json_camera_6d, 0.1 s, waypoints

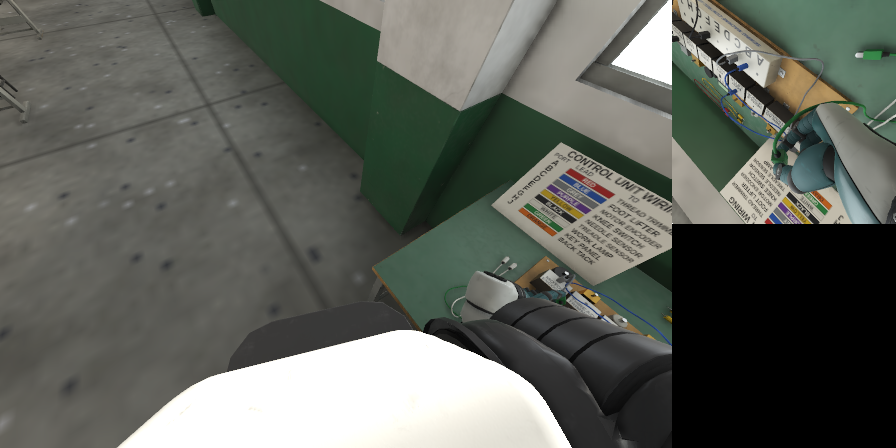R 541 180 543, 96 -27 3, 20 77 61, 1, tips 11 37 124, 16 60 125, 7 45 63, -10 43 56, -22 42 51. Base. Head -12 57. Camera 783, 0 -54 -84
{"arm": {"position": [0.541, 0.180, 0.543], "rotation": [0.192, 0.577, -0.794, 0.196, 0.770, 0.607], "gripper": 0.001, "thumb": [0.011, 0.037, 0.124], "index": [0.016, 0.060, 0.125], "middle": [0.007, 0.045, 0.063], "ring": [-0.010, 0.043, 0.056], "little": [-0.022, 0.042, 0.051]}, "base": [0.000, 0.000, 0.000], "head": [-0.215, 1.002]}

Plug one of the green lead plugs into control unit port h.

{"arm": {"position": [0.543, 0.177, 0.538], "rotation": [0.256, 0.418, -0.871, 0.247, 0.843, 0.477], "gripper": 0.000, "thumb": [0.015, 0.046, 0.122], "index": [0.018, 0.049, 0.122], "middle": [0.007, 0.045, 0.063], "ring": [-0.010, 0.043, 0.056], "little": [-0.021, 0.041, 0.051]}, "base": [0.000, -0.001, 0.000], "head": [-0.215, 1.002]}
